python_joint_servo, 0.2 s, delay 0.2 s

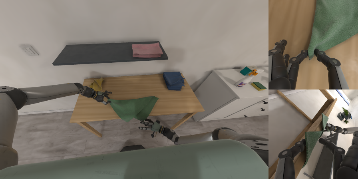R joints 19 42 -104 72 54 30 9, 387 -117 -17, 59 80 -10, -53 47 70, 31, tips 0 -26 145, 23 102 129, 0 23 146, -23 102 129. L joints 78 40 -120 77 -25 20 134, 583 181 39, 10 -53 -84, -99 -5 -9, 0, tips 0 10 146, 23 -78 145, 0 -8 148, -23 -78 145. Torso joints 826. Base. Head -6 52. Camera 129 -8 765, 61 -6 -79, -10 -99 0
right.servo_j([0.339, 0.729, -1.811, 1.250, 0.943, 0.532, 0.164])
right.gripper.move(0.031)
right.move_thumb(0.000, -0.026, 0.145)
right.move_index(0.023, 0.102, 0.129)
right.move_middle(0.000, 0.023, 0.146)
right.move_ring(-0.023, 0.102, 0.129)
left.servo_j([1.356, 0.706, -2.100, 1.339, -0.432, 0.341, 2.341])
left.gripper.move(0.000)
left.move_thumb(0.000, 0.010, 0.146)
left.move_index(0.023, -0.078, 0.145)
left.move_middle(0.000, -0.008, 0.148)
left.move_ring(-0.023, -0.078, 0.145)
torso.move(0.826)
base.move(0.000, 0.000, 0.000)
head.move(-0.105, 0.908)

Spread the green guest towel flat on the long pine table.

right.gripper.move(0.017)
right.move_thumb(0.000, -0.018, 0.145)
right.move_middle(0.000, 0.015, 0.146)
right.move_ring(-0.023, 0.103, 0.129)
left.move_thumb(0.000, -0.019, 0.130)
left.move_index(0.023, -0.077, 0.145)
left.move_middle(0.000, 0.033, 0.119)
head.move(-0.103, 0.906)
